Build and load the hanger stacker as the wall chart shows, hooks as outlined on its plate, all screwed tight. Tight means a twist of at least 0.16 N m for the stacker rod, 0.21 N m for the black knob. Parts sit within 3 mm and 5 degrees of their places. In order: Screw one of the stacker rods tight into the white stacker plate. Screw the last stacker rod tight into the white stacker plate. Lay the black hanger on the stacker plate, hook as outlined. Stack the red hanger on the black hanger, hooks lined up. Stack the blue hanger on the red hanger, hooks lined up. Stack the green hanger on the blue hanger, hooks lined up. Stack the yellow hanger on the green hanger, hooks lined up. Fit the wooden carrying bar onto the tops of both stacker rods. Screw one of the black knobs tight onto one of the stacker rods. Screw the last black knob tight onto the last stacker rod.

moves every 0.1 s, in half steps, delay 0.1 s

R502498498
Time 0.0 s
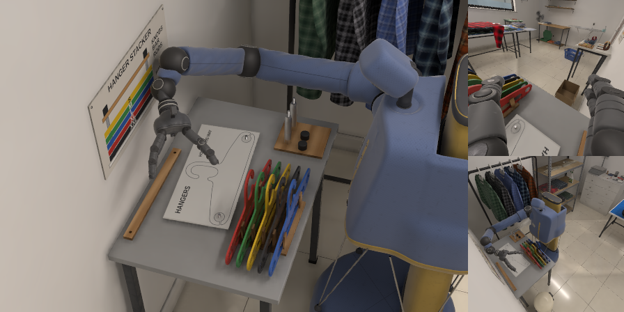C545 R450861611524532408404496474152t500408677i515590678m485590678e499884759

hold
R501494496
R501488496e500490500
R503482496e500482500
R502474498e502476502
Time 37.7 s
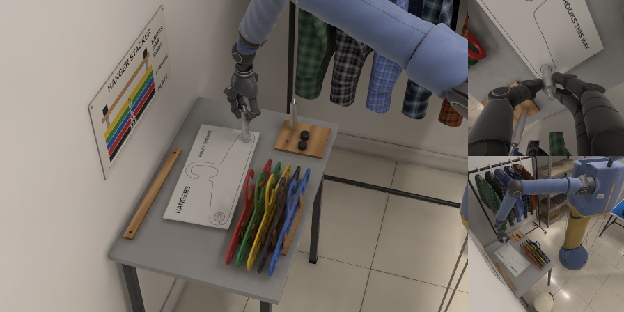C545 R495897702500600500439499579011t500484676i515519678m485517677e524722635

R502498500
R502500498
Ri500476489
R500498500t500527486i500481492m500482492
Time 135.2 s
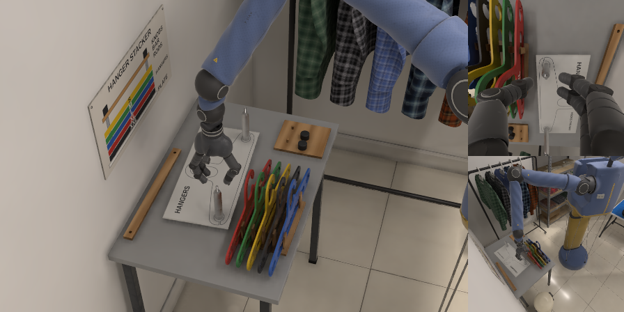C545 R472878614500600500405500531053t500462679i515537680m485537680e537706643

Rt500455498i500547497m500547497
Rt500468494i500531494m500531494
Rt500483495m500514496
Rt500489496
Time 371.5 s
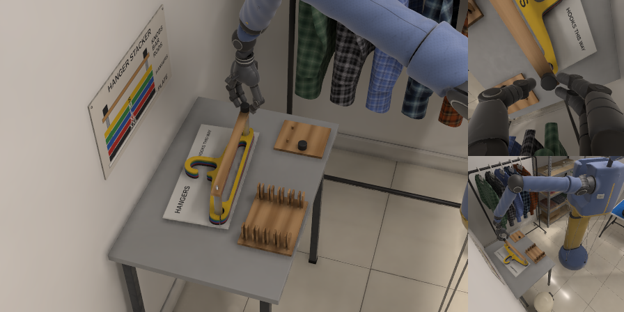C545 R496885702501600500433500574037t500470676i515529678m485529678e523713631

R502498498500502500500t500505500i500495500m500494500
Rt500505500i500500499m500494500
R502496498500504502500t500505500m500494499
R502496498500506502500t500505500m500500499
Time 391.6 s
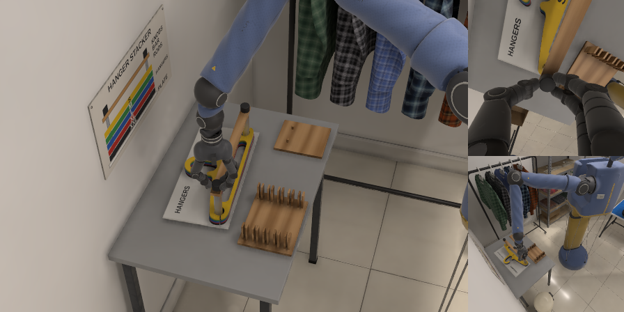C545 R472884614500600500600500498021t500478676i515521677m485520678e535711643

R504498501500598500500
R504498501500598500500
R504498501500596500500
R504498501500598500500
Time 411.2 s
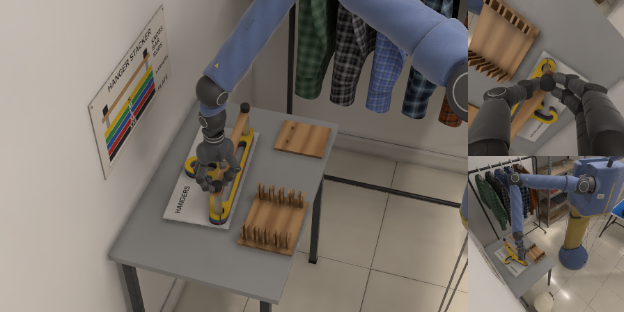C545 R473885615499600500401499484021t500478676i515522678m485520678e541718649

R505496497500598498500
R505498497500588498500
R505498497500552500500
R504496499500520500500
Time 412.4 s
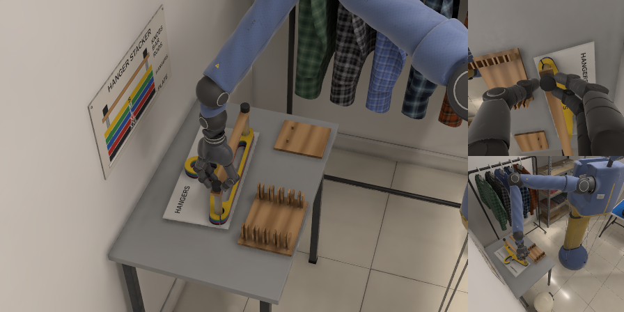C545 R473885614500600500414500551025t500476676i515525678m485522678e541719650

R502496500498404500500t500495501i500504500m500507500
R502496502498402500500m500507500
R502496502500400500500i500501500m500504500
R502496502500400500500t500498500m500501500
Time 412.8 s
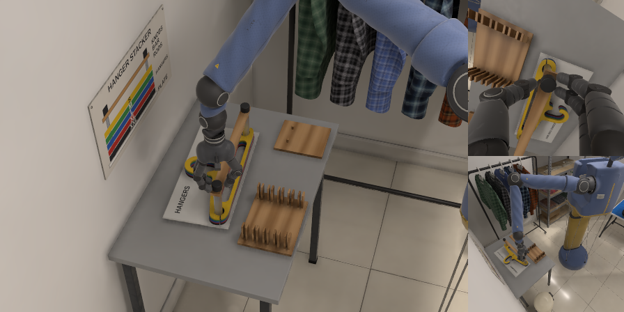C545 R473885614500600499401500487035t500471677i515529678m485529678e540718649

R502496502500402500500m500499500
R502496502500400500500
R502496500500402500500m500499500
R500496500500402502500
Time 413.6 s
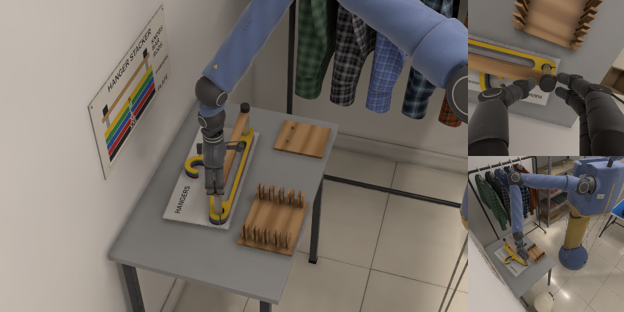C545 R472885615500600500504500400038t500469677i515529678m485529678e538715646

R500496498500402500500
R501496496500402500500
R502496498500402500500
R502496498498400500500
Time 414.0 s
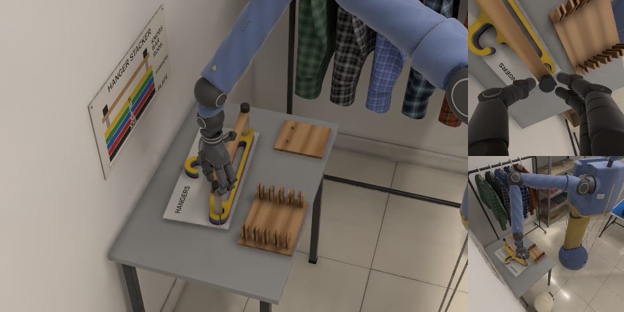C545 R472885615500600500569500428038t500469677i515529678m485529678e536714645

R503496496498400500500
R503496496500400500500
R503496496500402502500
R502496498500402502500
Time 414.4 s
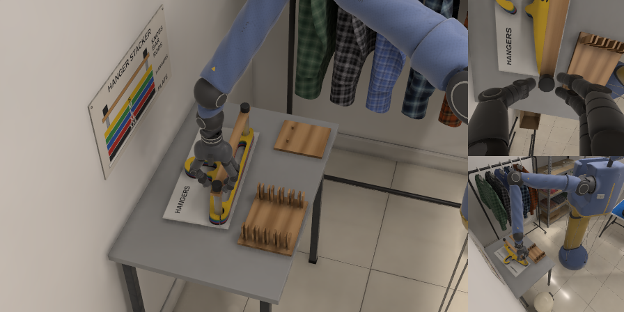C545 R472885614501600500600499494038t500469677i515529678m485529678e534712643

R504496499500402500500
R504496499500402500500
R504496499498400500500
R506496499498400500500
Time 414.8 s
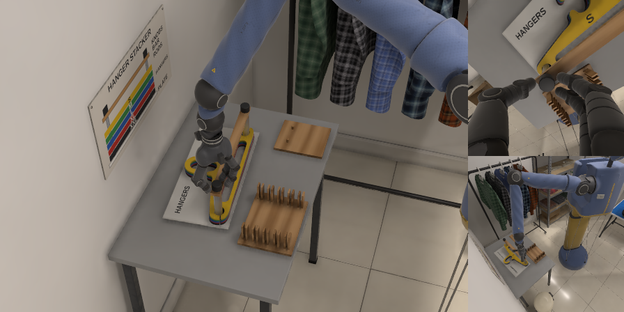C545 R472885614500600501579500562038t500469677i515529678m485529678e532709640

R506496499500402500500
R504496499500402500500
R504496499498402500500
R506496501498402502500
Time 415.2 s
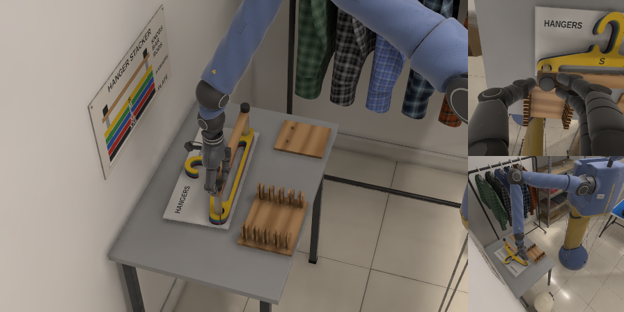C545 R472885614500600501516499599038t500469677i515529678m485529678e530706636

R506496501500400502500
R506496501500402500500
R504496501500436500500
R504496501500474500500
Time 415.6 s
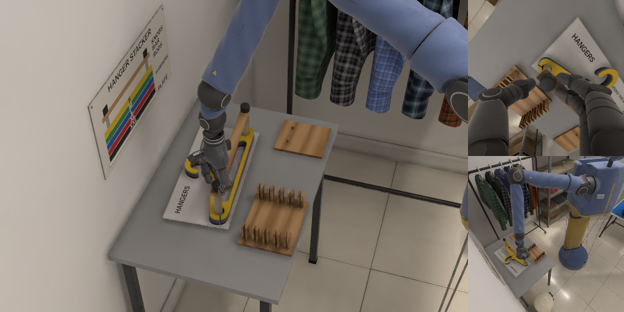C545 R473885614500600500446500584038t500469677i515529678m485529678e526702631

hold
hold
Rt500504500i500496500m500496500
Rt500505500i500494500m500495500
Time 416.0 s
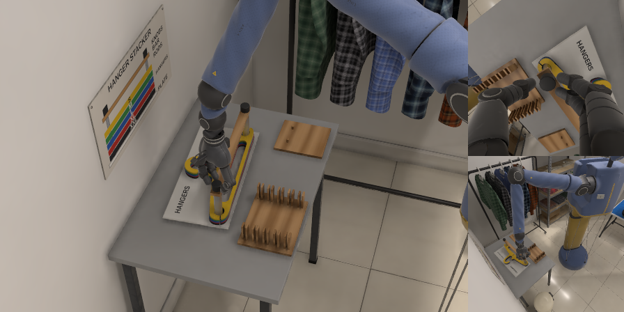C545 R473885614500600500437500577038t500469677i515529678m485529678e526701630

Rt500505500i500494500m500495500
R502496498500502500500t500505500i500494500m500495500
R502496498500504500500t500505500i500499500m500495500
R504498499500506500500t500505500m500495500
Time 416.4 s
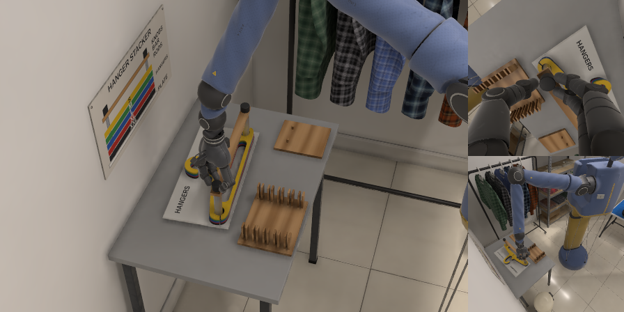C545 R473885614500600500437500578026t500475677i515524679m485524678e526702630

R504498499500516500500t500503499i500495498m500498499
R502496500500532500500t500507497i500490497m500494497
R502498500500562502500t500510496i500488497m500491497
R500498498500588502500
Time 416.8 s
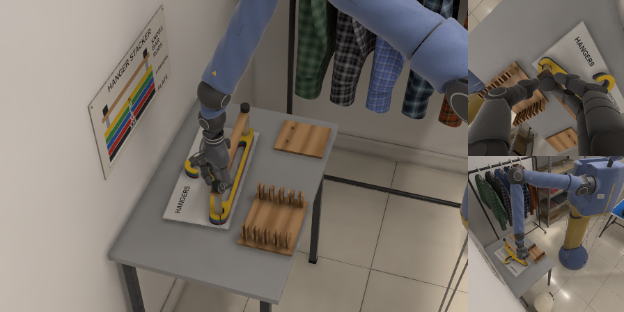C545 R473885614500600500448500585023t500477677i515523678m485522678e526702631

R500496498500600500500t500512495i500489496m500491497
R500496500500602500500t500514495i500487496m500491497
R500496500500602500500t500515494i500486495m500490496
R500496500502602500500
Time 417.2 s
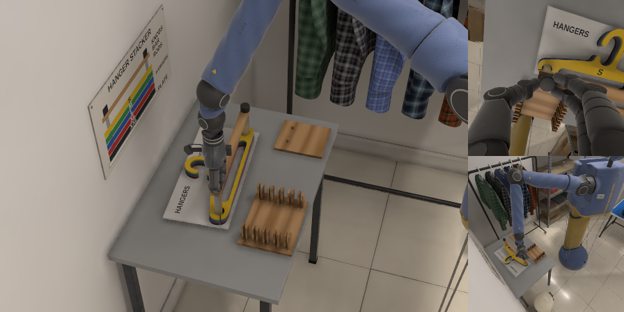C545 R472885614500600500515500599021t500478676i515522678m485521678e530706636

R502496500502602500500
R502496502500600500500m500490497
R502496502500598500500
R502496502500598500500
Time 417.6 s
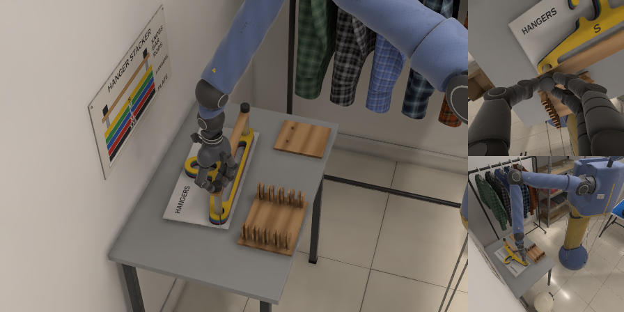C545 R472885614500600500578500562021t500478676i515522678m485520677e532709640

R502496502502598500500
R504496503502598500500
R504496503500598500500
R506496503500598500500
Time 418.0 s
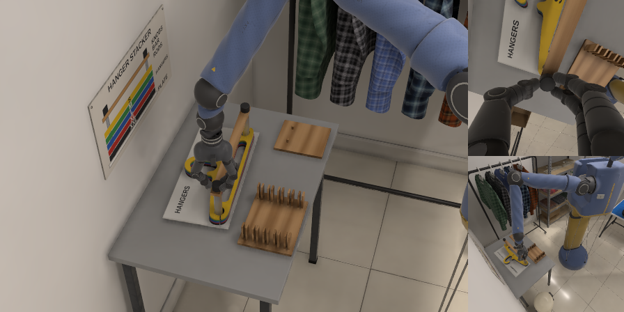C545 R472885614500600500600500494021t500478676i515522678m485520678e534711642

R506496503500598500500
R506496503500598500500
R506496501500596500500
R508496501502598498500
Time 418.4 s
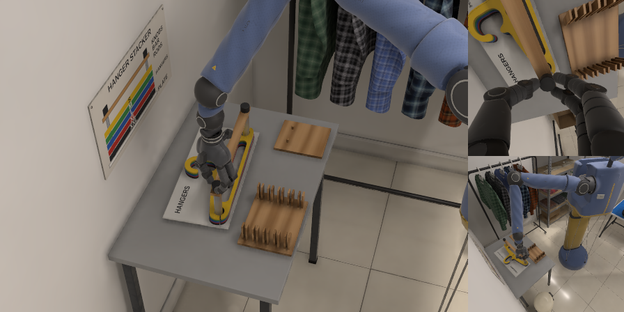C545 R472885615500600500570500429021t500478676i515522678m485520678e536713644

R508496501500598498500
R508498499500598500500
R508496499500598500500
R508496499500598500500
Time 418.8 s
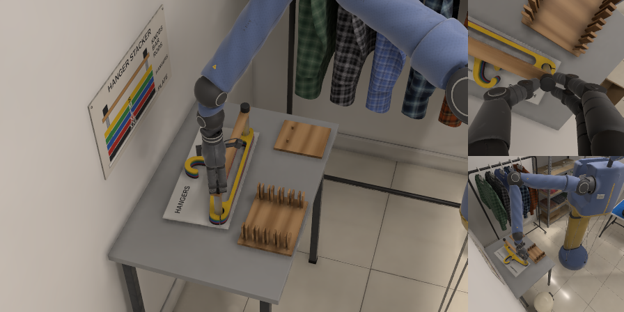C545 R472885615500600500504499400021t500478676i515522678m485520678e538714646

R508496497500598500500
R508496497502598500500e505524509
R507496497500596498500
R507496495500598500500
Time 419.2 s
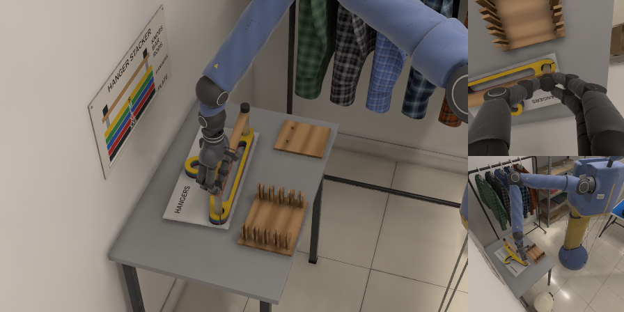C545 R473885615500600500437500423021t500478676i515522678m485521678e539716648

R507496495500598500500
R507496495500598500500
R505496495500598500500
R505496495500598500500
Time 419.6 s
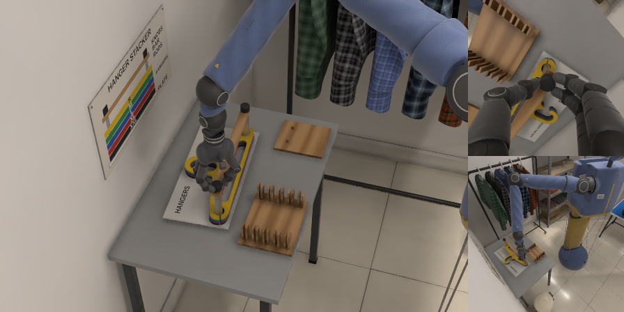C545 R473885615499600500401499484021t500478676i515522678m485521678e541718649

R503496494500598500500
R503496494500588500500
R503496496500554500500
hold
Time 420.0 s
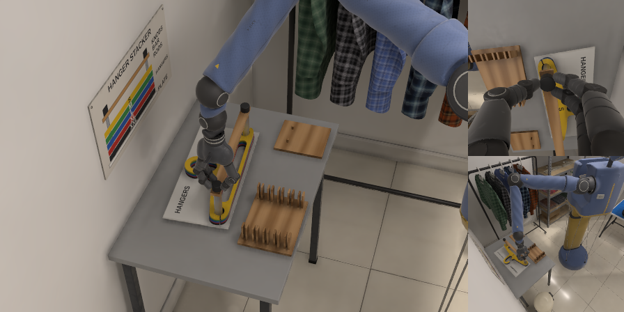C545 R473885614499600500414499552021t500478676i515522678m485521678e541719650

hold
Rt500514495i500487496
Rt500507498i500494499m500495499
R505496497498496500500t500499500i500501500m500501500
R504496499498488500500t500498500i500501500m500502500
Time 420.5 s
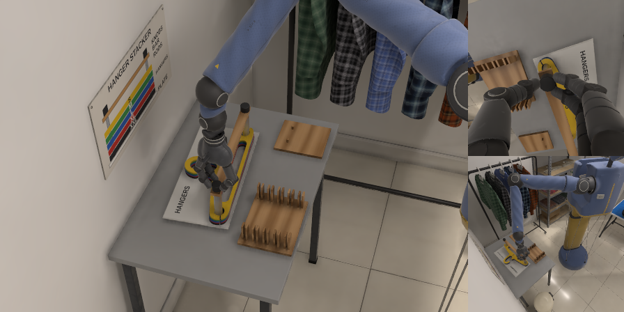C545 R473885614499600500419499559021t500478676i515522678m485521678e541719650

R504498499500476500500t500497500i500502500m500502500
R502498500500446500500t500496500i500503500m500503500
R504496501500418500500t500495500i500505499m500506500
R504496503500404500500t500496500i500504499m500506499
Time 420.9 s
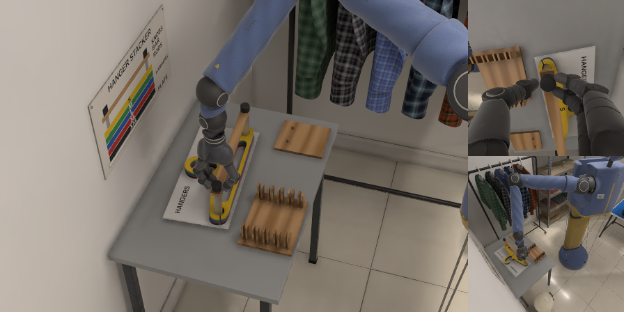C545 R473885614500600500408500540028t500475676i515526679m485524678e541719650

R504496503500402500500t500497500
R502496502500402500500m500501500
R501496504500402500500
R499496504498404500500
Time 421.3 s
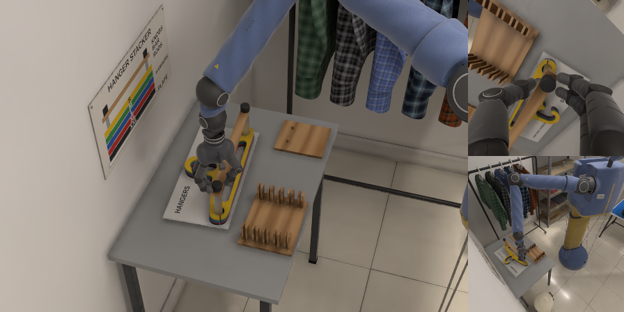C545 R473885615500600500405500470037t500470676i515529678m485530677e540717648

R502496502500402500500i500499500e494508497
R502496500500402500500
R500496500500402500500
R500496502500402500500
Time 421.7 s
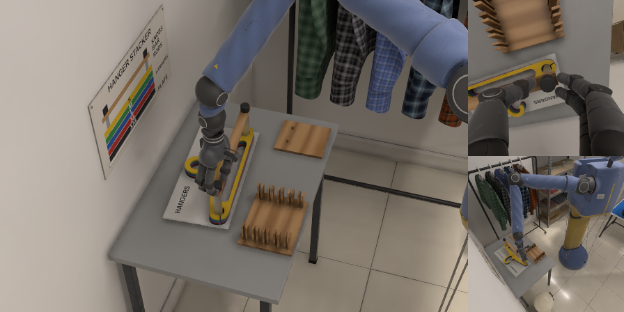C545 R473885615500600500449500414037t500470676i515529678m485529678e539716648

R500496500498404500500
R500496498498402500500
R500498500500402502500
R500498498500402502500
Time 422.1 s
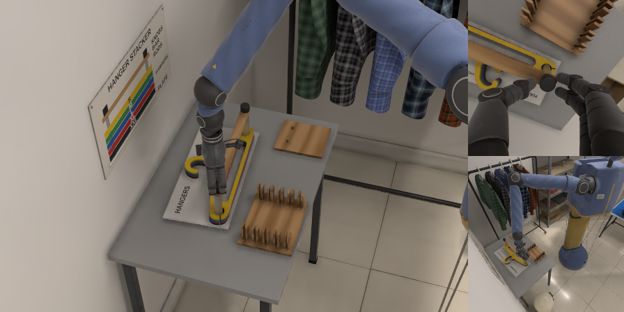C545 R472885615501600500519500402037t500470676i515529678m485529678e537715646

R503496496500404500500
R503496496500404500500
R500496498500404500500
R500496498500426500500
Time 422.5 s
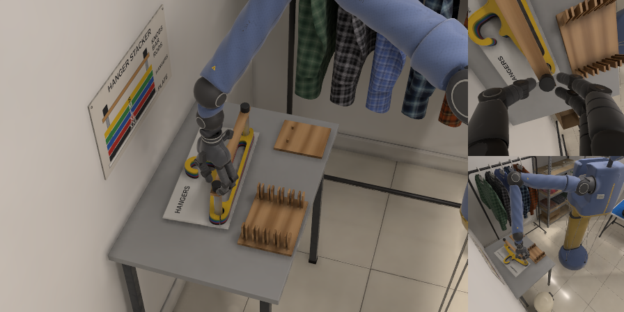C545 R472885615501600500579500439037t500470676i515529678m485529678e536713644

R504496499500468500500
R504496499
hold
hold
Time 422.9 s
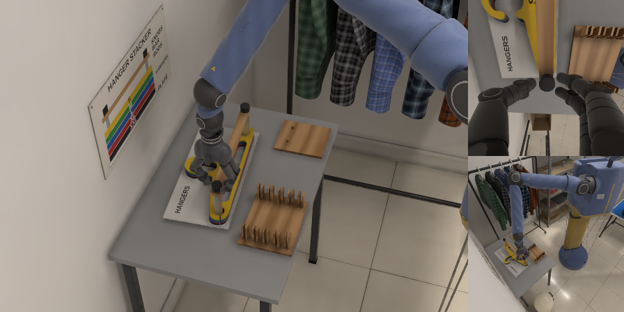C545 R472885615501600501595500468037t500470676i515529678m485529678e535713643

Rt500505500i500495500m500495500
hold
Ri500495500m500495500
Rt500504500i500495500m500495500
R502496500500502500500t500504500i500495500m500495500
